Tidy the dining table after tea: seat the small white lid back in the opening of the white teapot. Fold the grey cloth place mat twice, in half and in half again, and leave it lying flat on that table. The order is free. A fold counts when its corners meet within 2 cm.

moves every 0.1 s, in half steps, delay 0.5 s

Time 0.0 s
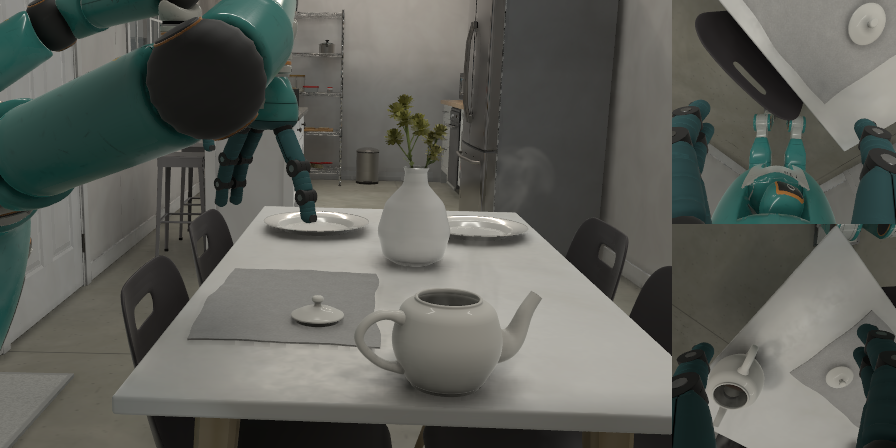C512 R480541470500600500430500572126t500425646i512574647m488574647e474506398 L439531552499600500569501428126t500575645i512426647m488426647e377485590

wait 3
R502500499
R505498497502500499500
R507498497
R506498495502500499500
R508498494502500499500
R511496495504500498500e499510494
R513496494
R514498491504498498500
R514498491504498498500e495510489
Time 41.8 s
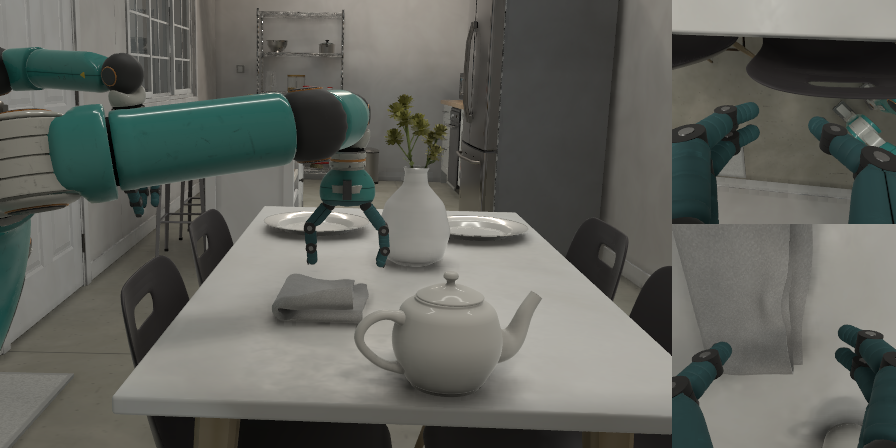C512 R506578552501600500600499496097t500442646i512557647m488556647e492520480 L414564589509599510494511401045t500531646i512469647m488469647e339506613

hold
hold
hold
hold
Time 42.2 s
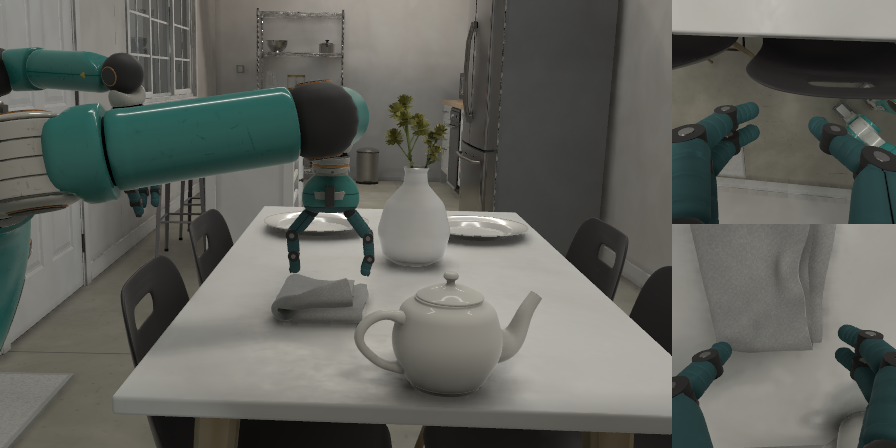C512 R500579543501600500600499496097t500442646i512557647m488556647e495518469 L414564589510599510494511401045t500531646i512469647m488469647e339506613

hold
R509502518501500506500t500505500i500498500m500498500
R517506536501500511500t500513500i500489500m500489500
R519512544500500513500
R521514543501500515500i500489500m500489500
R519520540501500515500t500504500i500489500m500489500
R517526536502500514500t500503500i500489500m500489500
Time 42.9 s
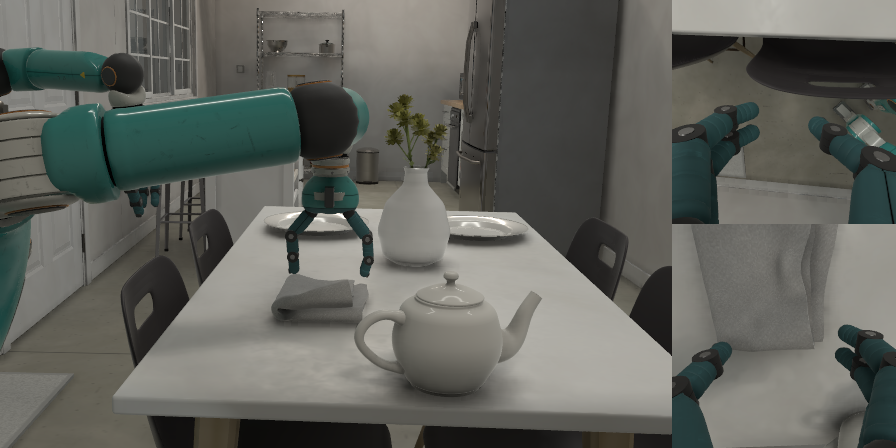C512 R500579543501600500600499496097t500442646i512557647m488556647e495518469 L414564589509599510494511401045t500531646i512469647m488469647e339506613

R513528532502500513500t500504500i500490500m500495500
R509526524501500511500t500507500i500495500m500495500
R506516513t500504500i500497500m500496500
R502506504t500505500
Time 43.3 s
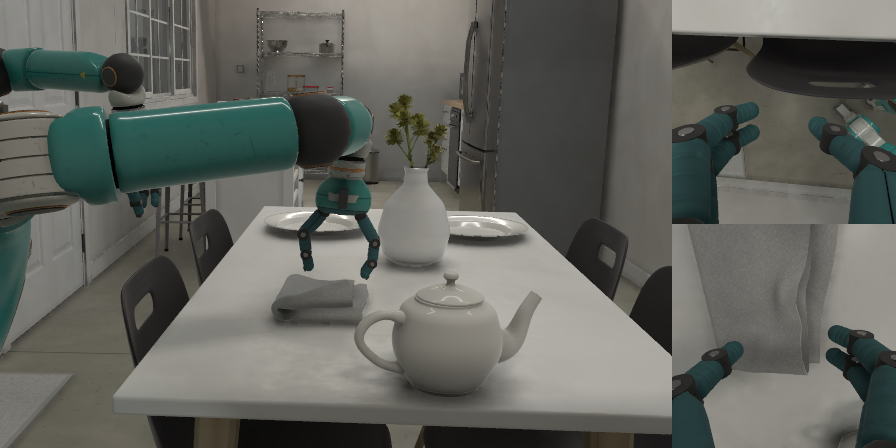C512 R504581552490600500599510495075t500454646i512546647m488546647e493522479 L414564589509599510494511401045t500531646i512469647m488469647e339506613

Rt500501500m500499500
Rt500505499i500496499m500497499
R500502500t500503500i500499500m500499500
R498510501t500504499i500497499m500497499
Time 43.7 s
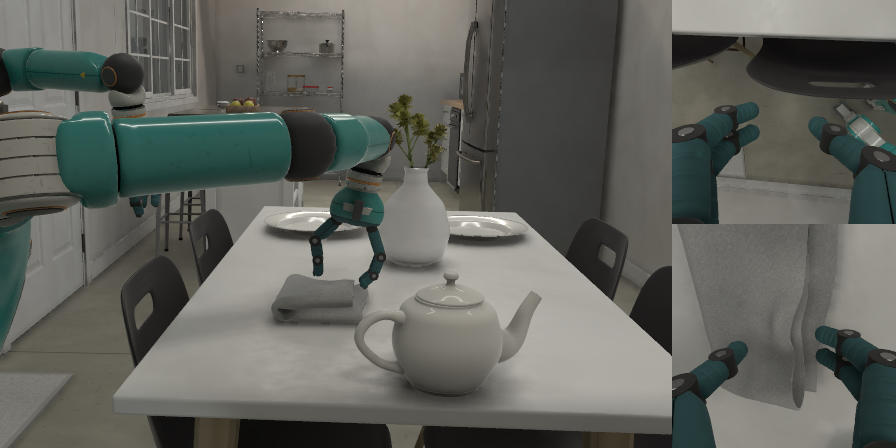C512 R506587558480598500598520496061t500458646i512535647m488538647e489527490 L414564589509599510494511401045t500531646i512469647m488469647e339506613

R497518504t500501500i500501500m500501500
R495522504
R495522504
R495520503
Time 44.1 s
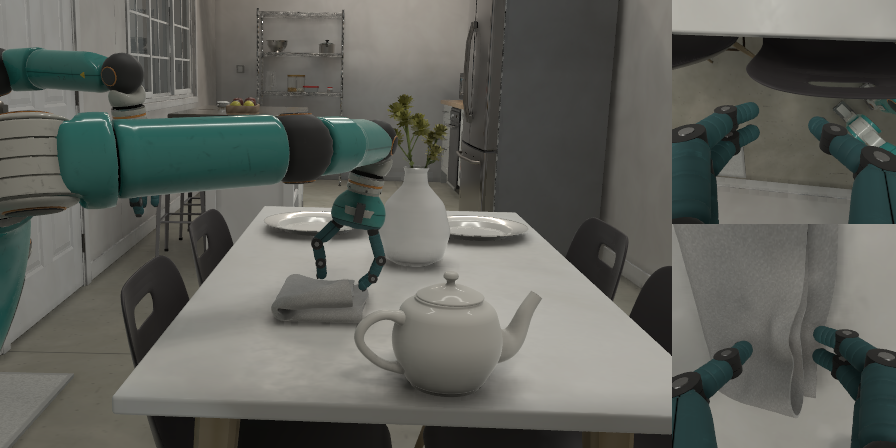C512 R507588559480598500598520496054t500462645i512534647m488534647e488528490 L414564589509599510494511401045t500531646i512469647m488469647e339506613

R496516502
R498510501
hold
hold
